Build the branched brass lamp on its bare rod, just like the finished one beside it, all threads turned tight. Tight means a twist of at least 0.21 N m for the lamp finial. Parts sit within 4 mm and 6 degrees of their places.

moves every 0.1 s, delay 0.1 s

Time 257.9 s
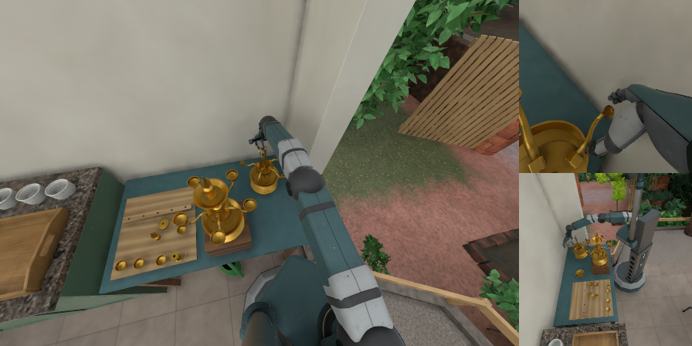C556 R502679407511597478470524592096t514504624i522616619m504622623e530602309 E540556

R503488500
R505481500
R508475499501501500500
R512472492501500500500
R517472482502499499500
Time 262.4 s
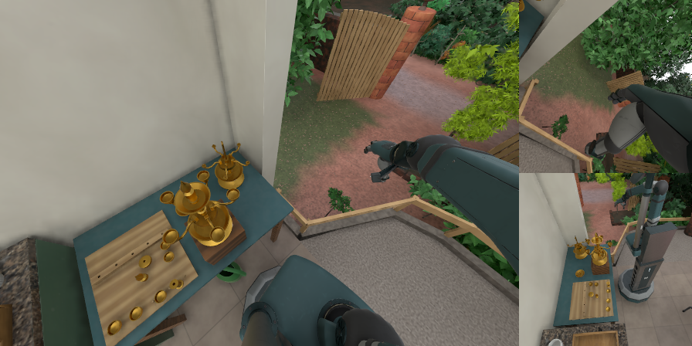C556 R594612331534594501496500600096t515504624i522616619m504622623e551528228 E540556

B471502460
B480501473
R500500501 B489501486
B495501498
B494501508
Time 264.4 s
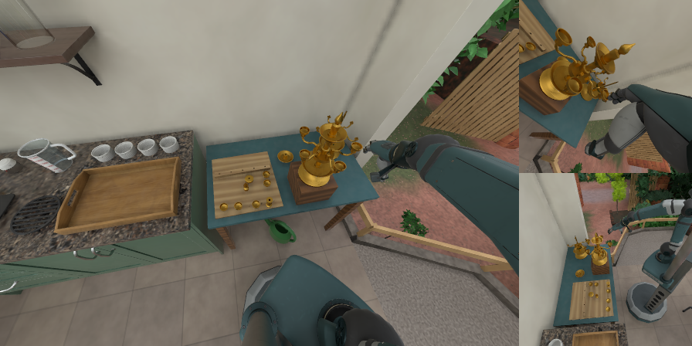C556 R593612331534594501495500600096t515504624i522616619m504622623e552528228 E540556

R500500500 B463497555
B469498544
B475498535
R502500501 B481498526
B488499516
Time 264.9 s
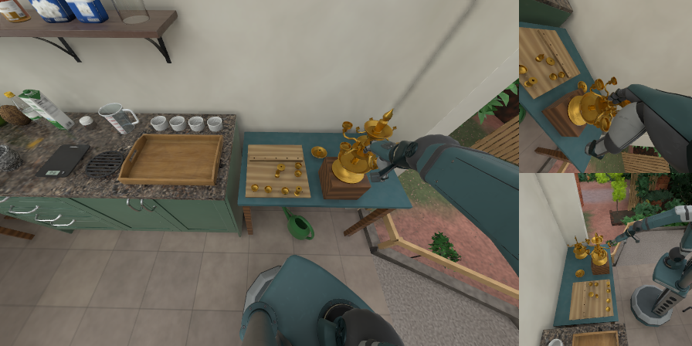C556 R593612331534594501495500600096t515504624i522616619m504622623e551528227 E540556

R501501500 B496499507
R502501501 B503499508
B510499520
R500500501 B518499536
R499500501 B524500550
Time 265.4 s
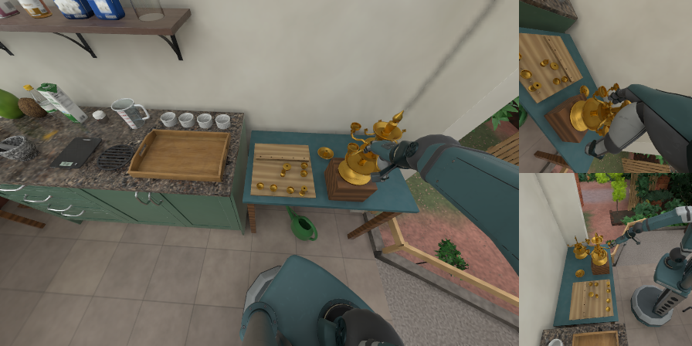C556 R594612332534594501495500600096t515504624i522616619m504622623e551528227 E540556

B530501562
B534501571
R499500500 B537502576
B539502581
B540503581
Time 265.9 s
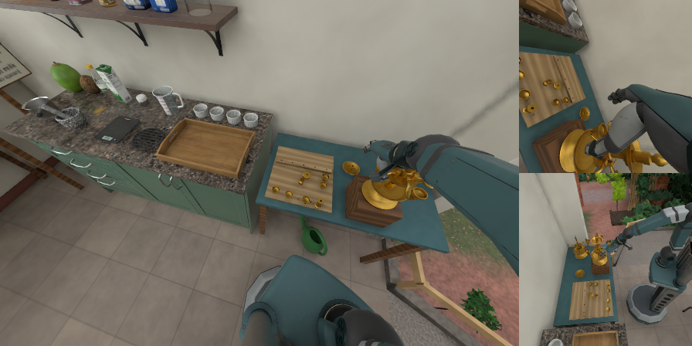C556 R593612331534594501495500600096t515504624i522616619m504622623e550528226 E540556

R500500501 B540503581
B538503576
B534503568
B529502559
B523502547
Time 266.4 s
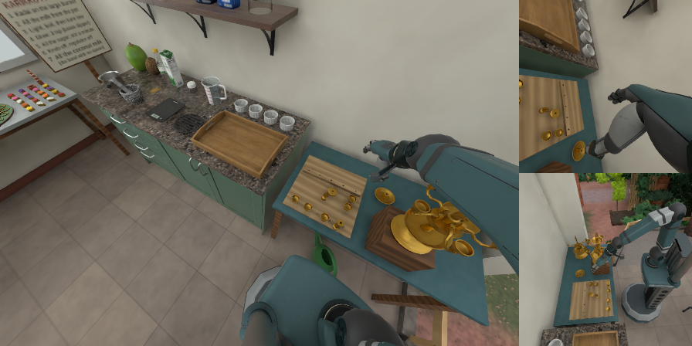C556 R593613331534594501495500600096t515504624i522616619m504622623e549528224 E540556

R500500499 B517501534
B510501519
hold
R500499498
hold
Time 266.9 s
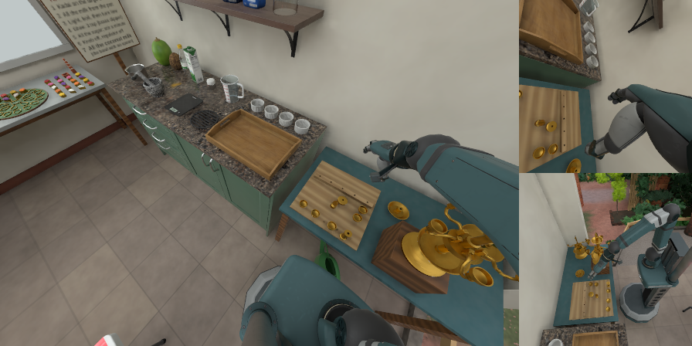C556 R593612331534594501495500600096t515504624i522616619m504622623e550528226 E540556

hold
hold
hold
R500500500
hold
hold
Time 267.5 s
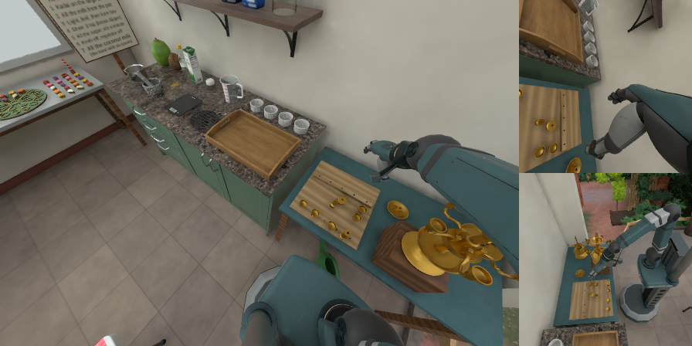C556 R593612331534594501495500600096t515504624i522616619m504622623e550528226 E540556

hold
B500500500 E495500
E474500
E442500
E410500
E390500
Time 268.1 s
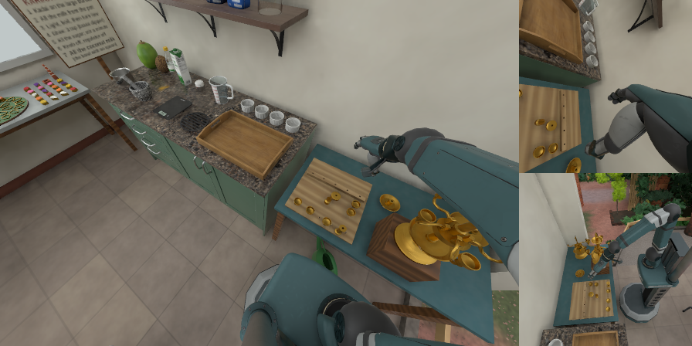C556 R579612344534594506481500598096t515504624i522616619m504622623e551528233 E532556

E390500
E410500
E443500
hold
hold
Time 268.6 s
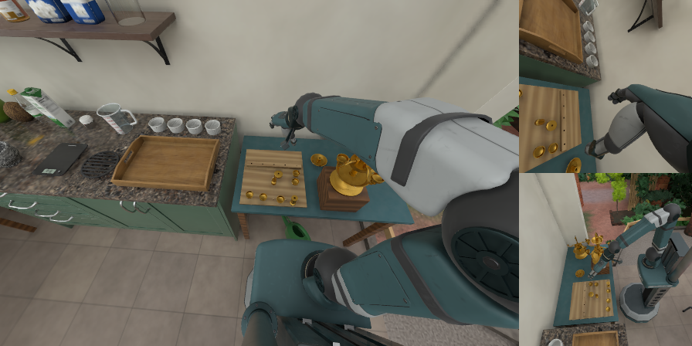C556 R520612368527594520439500579096t515504624i522616619m504622623e545528257 E505556

hold
hold
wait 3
Rt500499500i499498501m500493502
Rt501494501i497495503m500461501
Rt501491500i495492504m500435482
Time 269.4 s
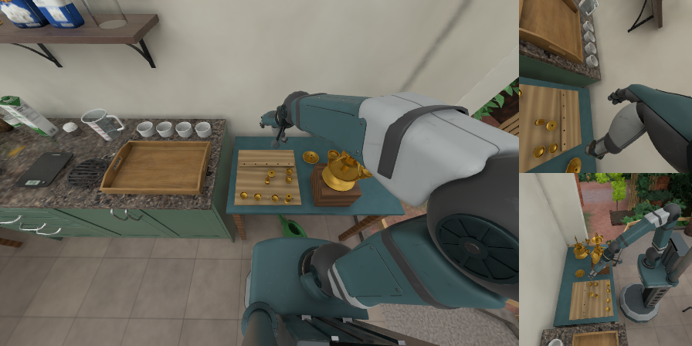C556 R515612369526594521436500577096t515503624i522615620m504617624e544528259 E503556

Rt501489499i495491503m502435457
Rt500490498i496494502m502462453
hold
Rt500496499
Rm500499496
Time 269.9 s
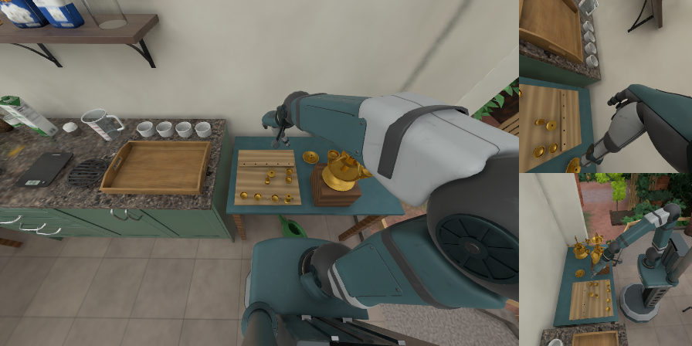C556 R515612369526594521436500577071t515489623i515606623m506544576e544528259 E503556

hold
hold
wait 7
R502505501t500513501i500486502
R504511502500501500500t500517501i500482502
R507521503500502500500t500515501i500484501
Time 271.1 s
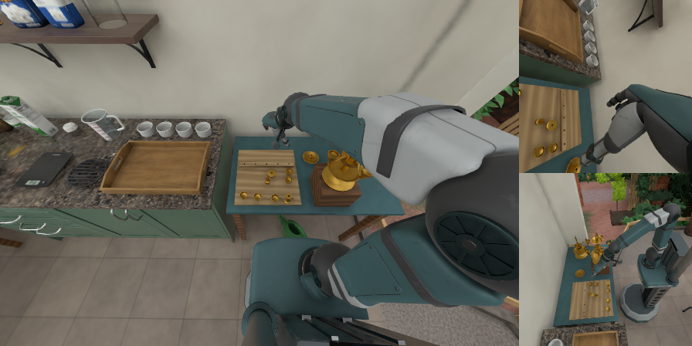C556 R515614369527594522436500577061t515495624i515598625m506543574e543528259 E503556

R510531505500502500500t500513500i500488500
R513542507500503499500t500505500i500496500
R516550508501504499500t500511500i500491500m500500498
R518554509501504500500t500503500i500498500m501500500
R519555509501504499500t500509499i500491499m500500499
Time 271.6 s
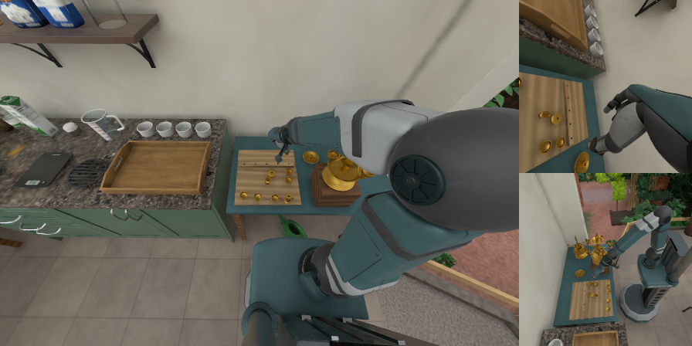C556 R522635372528594520441500581035t515512624i515581626m506543573e541529271 E503556

R519556510501504499500t500499500i500501500m500500501
R519556510501504499500
R519556509501504499500
R519556509501504499500i500502500
R518557509501504499500
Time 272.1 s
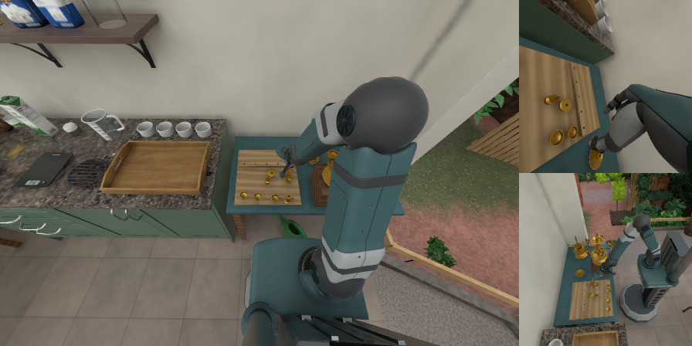C556 R532666377531593519447500585034t515513624i515581626m506543574e539537298 E503556

R518557508501504499500
R516555508501503499500
R514553507501503499500
R510546505
R507537503500501500500
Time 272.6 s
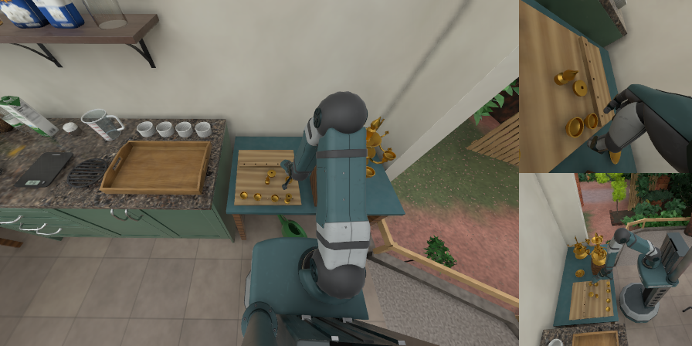C556 R540696381533593518452500588035t515512624i515582625m506543574e541558324 E503556

R503525501
R501515500
R500507500
hold
hold
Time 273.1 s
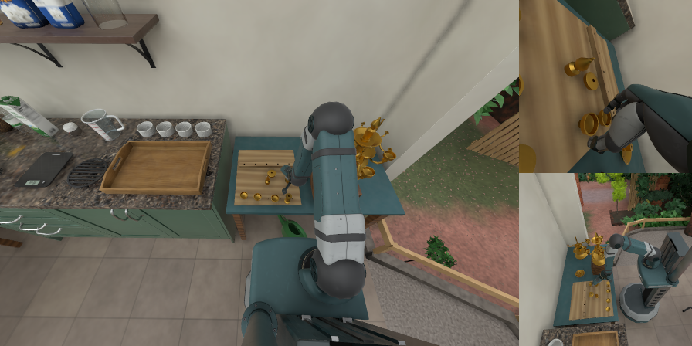C556 R542706382533593517453500588035t515512624i515582625m506543574e541569333 E503556

hold
R500500500500500500500
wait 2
R500505500t500501500i500499500
R500511499t500505500i500495500m500500499
R500514499t500501500i500499500m500500501
R500514500
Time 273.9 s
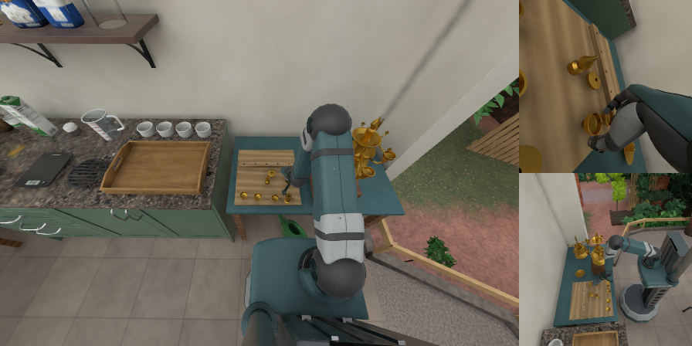C556 R542710382533593517453500588031t516515624i515579625m506543574e541572334 E503556

R500508500i500501500m500500501
hold
hold
R500500500
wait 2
R499500500
hold
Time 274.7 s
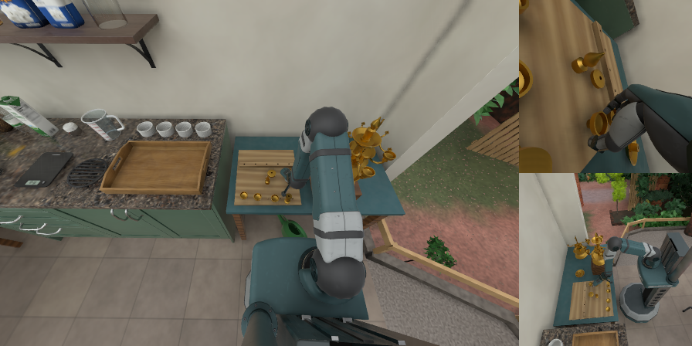C556 R541712382533593517453500588033t515514624i515580625m506543575e541574336 E503556

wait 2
Rt500505500i500495500
hold
Rt500505500i500495500
Rt500504500i500495500
Rt500504500i500495500
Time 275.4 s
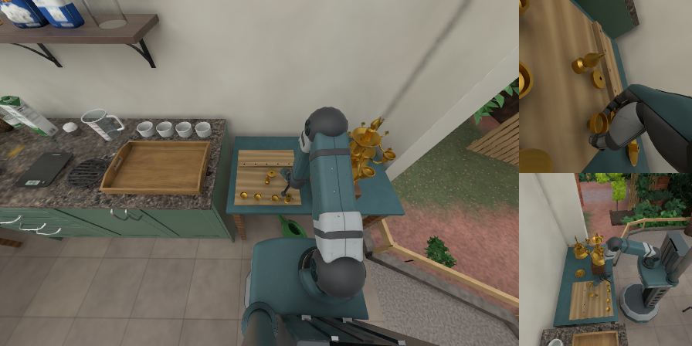C556 R541712382533593517453500588026t515518624i515576626m506543575e541575336 E503556

Rt500504500i500495500
Rt500502499i500497499m500500499
Rt500506499i501493499m500500498
Rt500510498i501490498m500500497
Rm500500497
R500500500t501512498i501490498m500500497
Ri501489498m500500497
Rt501511498m500500497
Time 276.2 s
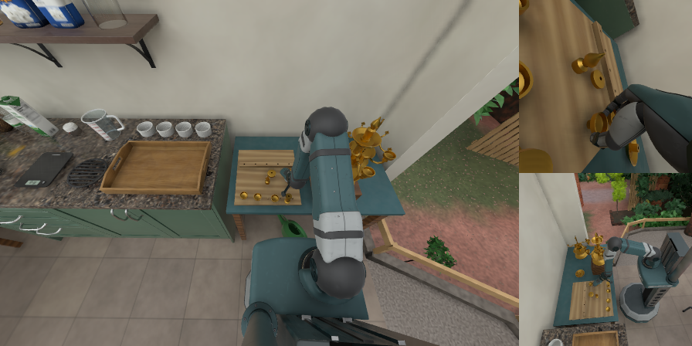C556 R541712382533593517453500588022t515520624i515572625m506543570e541575336 E503556

Rm500500497
hold
R500497500m500500497
R500492500
R500483500m500500497
R501471500
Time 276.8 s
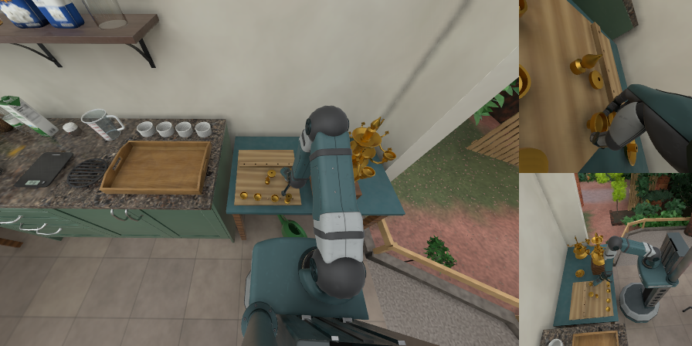C556 R541710382533593517453500588022t516521624i515572625m506543565e541573335 E503556

R501459501
R502449503500501500500m500501499
R504443505
R506441507500502500500
R508440509500502500500
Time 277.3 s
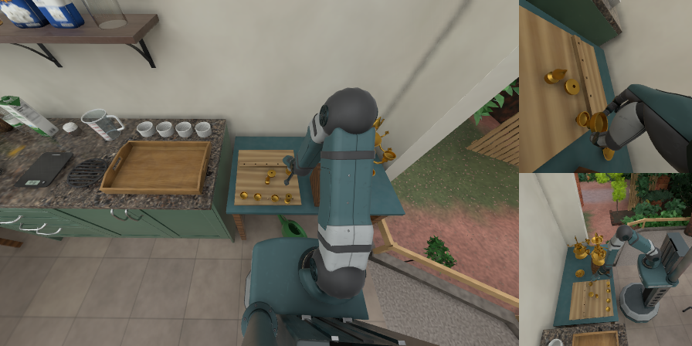C556 R543681384533593517454500589023t516521624i515572625m506544563e542550316 E503556

R510440511500502500500
R512441512500503500500
R513442513500503500500
R516443514500503500500
R519444515500504500500
